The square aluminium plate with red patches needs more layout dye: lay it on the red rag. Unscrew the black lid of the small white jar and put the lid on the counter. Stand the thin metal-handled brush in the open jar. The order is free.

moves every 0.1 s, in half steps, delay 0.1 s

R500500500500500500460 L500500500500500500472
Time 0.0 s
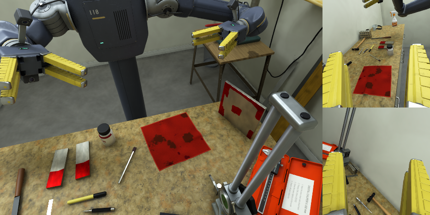C547 R444555322573507432438464430110e328597356 L532582401416507446446509584110e596603515

R499504502510500497460 L492506497
R501510504522502491460 L481514493
R499518510539506484500 L463528485503502499500
R497528516552508478500 L443544476503504497500
R497532516555510477462 L437550474504504495500e528452457
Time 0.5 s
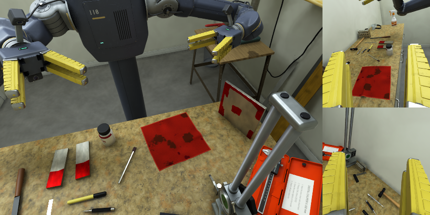C547 R443559324572516433433491426093e329596355 L525588398415508447448508585094e599600511

R497530514546510482500 L442544478503502497500e526450456
R499526515539510486500 L452540481505500498500e520468456
R497524514537510485500 L454538481503500497500e510504455
R497524514538512484500 L452538481503502497500e500536451
R497526514539512484500 L448540480503502497500e493556449
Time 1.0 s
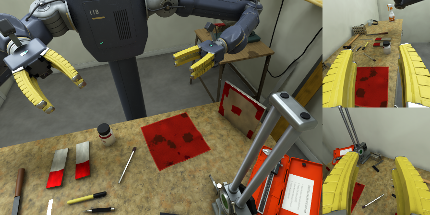C547 R443566328570530435428529437067e330595354 L511599393415512449449507586083e602598499

R499528515541514485500 L444544478503502497500e488564445
R498532518548520483500 L435550475504504495500e485562433
R497538520556524479500 L426558470506504496500
R496540522559528478500 L421562466506502496500
R495540521559532478500 L420564468506502496500
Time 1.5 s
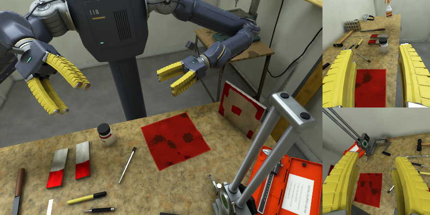C547 R442575333564547440428564473067e331591352 L492613385414516452452505588083e598616480

R496540522558534480500 L422562468506504496500
R496542522555536481500 L420564468506504496500
R496540522555538483500 L420564468506504494500
R496540524555540483500e509478493 L421562470
R495540521552544484500 L422564468506502496500
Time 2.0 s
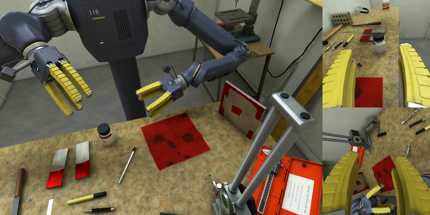C547 R441586339555566449441574532067e333585350 L471630377413520456455502589083e584635461

R496540522551546486500 L420564468506502496500
R496540522549546488500 L424560469504504495500
R494540523547548487500 L431554474504504495500
R494540523546552489500 L448540480504502495500
R496538522545552493500 L469526487
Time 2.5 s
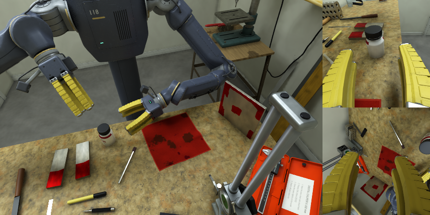C547 R440597345544580459476554580067e335578348 L452644369412525459458500591083e568648449

R496538522542554494500 L487512493
R496540522542556496500e518480491 L496504499
R496540524539558497500e520482490
R496538522537558498500
R495538521536560500500
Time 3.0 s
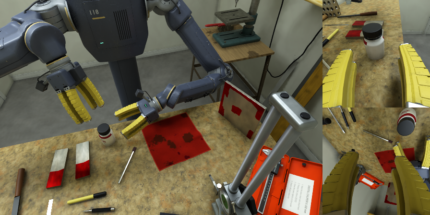C547 R439607351529591472525521595067e340571346 L450646368412526459458500591083e566650448

R496540524534560501500
R496540524530562504500
R495538521530562506500e524484492
R496538522527562507500
R496540524525564509500
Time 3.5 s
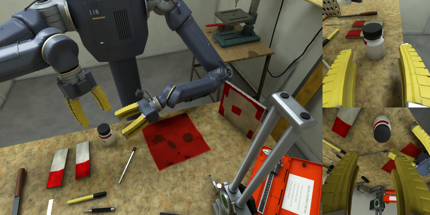C547 R437618357514598487573499569067e346566343 L450646368412526459458500591083e566650448

R496538524524564511500
R495532520521562512500
R497524514515552512500e524488493
R499514510510538508500
R498508506507520505500
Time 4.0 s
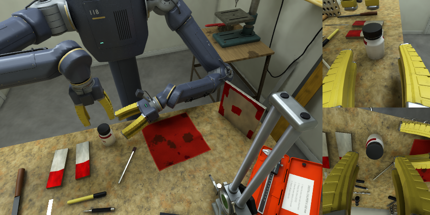C547 R437626362501600499597499525067e352562341 L450646368412526459458500591083e566650448

hold
hold
R501500498
R499508497 L494504498500496500500
R499520497 L485508495500490500500
R498534495 L470516489500482500500
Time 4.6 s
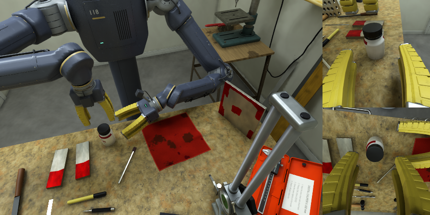C547 R436627362500600500597500522067e352563341 L450647368413526457456500590083e563652449

R498544493 L459520483500476500500
R498544495 L453520477500478500500
R499536497 L452518473500484500500
R498530499 L457516470500490500500
R500524500 L464514475
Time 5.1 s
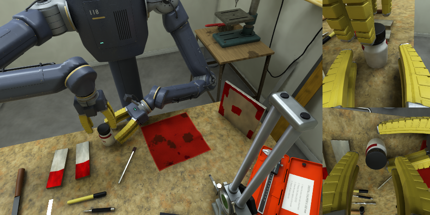C547 R436637360500600500597500522067e352571341 L439651362421526444442500582083e543665451

R500518500 L474510482
R500512500 L484504490
L493502495
hold
hold
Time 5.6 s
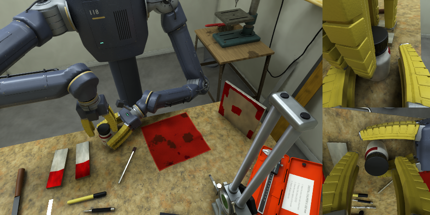C547 R436641360500600500597500522067e352573341 L434653359422526443441500581083e538667449

R500500500500500500462 L500500500500500500460
L500500500500500500460
L500500500500500500460
hold
hold
L500500500500500500462
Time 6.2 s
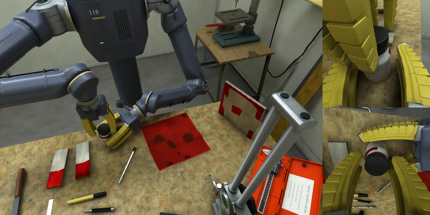C547 R436641360500600500597500522037e352573341 L434653359422526443441500581058e538667449

hold
hold
hold
hold
R501500498498498499494e500510500
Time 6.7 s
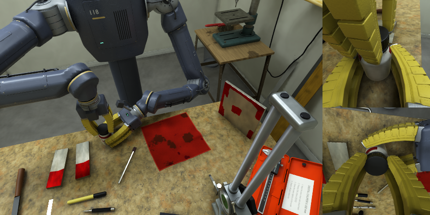C547 R436641361500600500597500523035e352573341 L434653359421526444442500581050e539666449

R503500499498480499500
R502502501500456500500
R500500500500424500500
R500500500500400500500e496536505
R500500500500390500500e496542505
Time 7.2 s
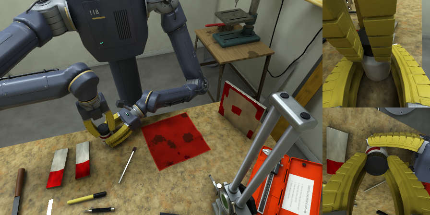C547 R436641360500600500575501567035e352578342 L434653359422526443441500580050e538667450

R502500501500390500500e498540506
R500500500500392500500e498538506
R501500498500392500500e500538506
R501500498502392501500e500538506
R503500499500392500500e502536507
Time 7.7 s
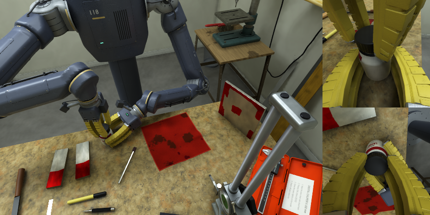C547 R436640360500600500484500599035e352588343 L434653359422526443441500581050e538667449

R502500501500392500500e502538507
R500500500500392500500e503540510
R501500498500392500500e503540510
R501500498500392500500e505540510
R503500499500392500500e507540509
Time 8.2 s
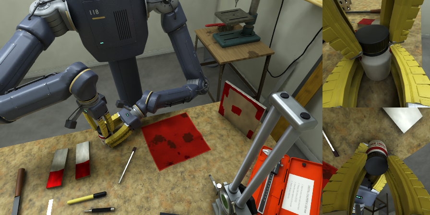C547 R436640361500600500409500541035e352598346 L434653359422526443441500581050e538667449

R503498499500392500500e509540510
R500498500500392500500e511542512
R500498500500392500500e511542512
R501498498500392500500e512538513
R503498499500392500500e515536512
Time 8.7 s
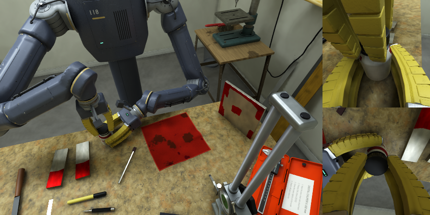C547 R436640361500600500416500446035e355609349 L434653359422526443441500581050e538667449

R503498499500394500500e512526508
R501498498500396500500e506510502
R501498498500396500500e501498498
R501496498500396500500e503498499
R502496501498396499500e503500499
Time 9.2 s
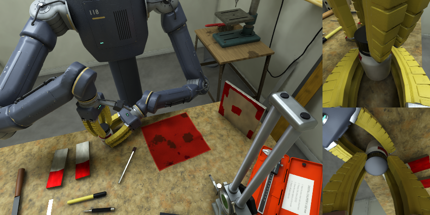C547 R436640360500600500496500400035e356612350 L434653359422526443441500581050e538667449

R502496501498398499500e501498498
R503496499500408500500e499492496
R501498498500424500500e496484494
R501500498500452500500e495486496
R500498500500480500500
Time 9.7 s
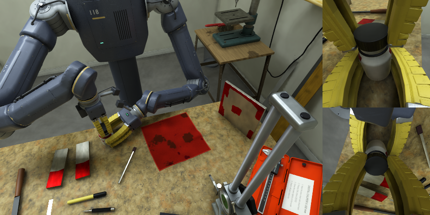C547 R436639360500600500564500423035e356610349 L434653359422526443441500581050e538667449

hold
hold
R500498500
R500492500
R500476500
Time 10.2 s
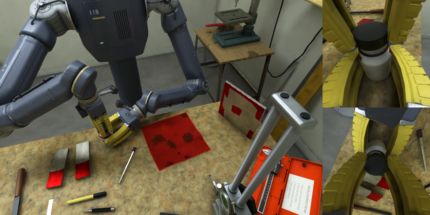C547 R436638360500600500566500424035e356609348 L434653359422526443441500581050e538667449

R501464496500504500500 L500500500500500500530
R504470478500516500500
R504484459500528500500
R505494449501536498500
R508500448501536498500
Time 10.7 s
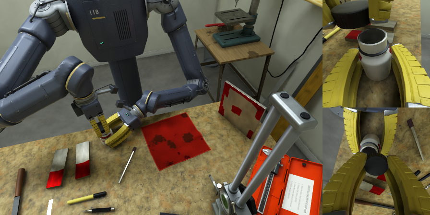C547 R437633353500600500551500414035e355602346 L434653359422526443441500581069e538667449

R507504450500536500500
R507506450497538501500
R506510453498538499500e504508501
R504516459498536499500
R503524467500536500500
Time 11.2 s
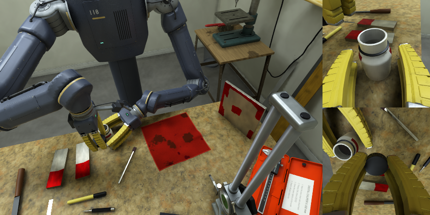C547 R438635341500600500519501402035e356602346 L434653359422526443441500581080e538667449

R503530473498536499500 L502498501
R503538480498536499500 L509494505
R502544488498538499500 L519486513e523492506
R501548492500538500500 L535476527e541486515
R500552494500536500500 L551464537
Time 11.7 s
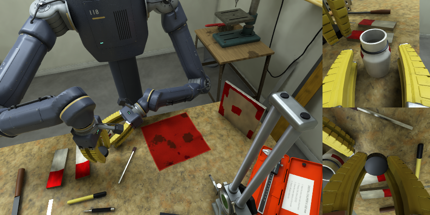C547 R439645336500600500485500401035e356608348 L438650362422526443441500581080e543665451

R500556494500532500500 L563458537503500499500
R501558496498526499500e501546522 L570458531
R501548498498516499500e502544520 L575460522504500495500
R500534500 L578462513505500493500
R500520500 L578462508505502491500
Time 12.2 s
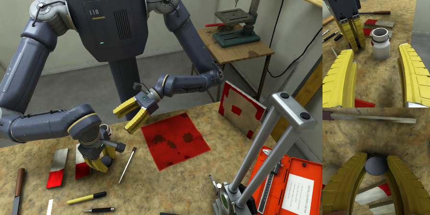C547 R439658335500600500466500406035e356618352 L456639369423530444441500581080e561655455

R500510500500500500532 L574466507505502491500
L556474505505500493500
L535484502503500497500
L515494501
L504498499
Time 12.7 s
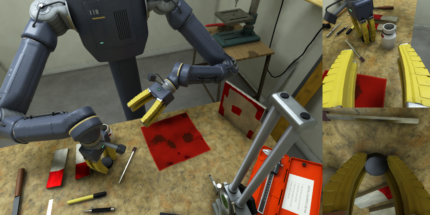C547 R439659335500600500466500406042e356618353 L469634371424536445441500581080e574645456

hold
hold
hold
hold
R501488503 L513492500503496497480
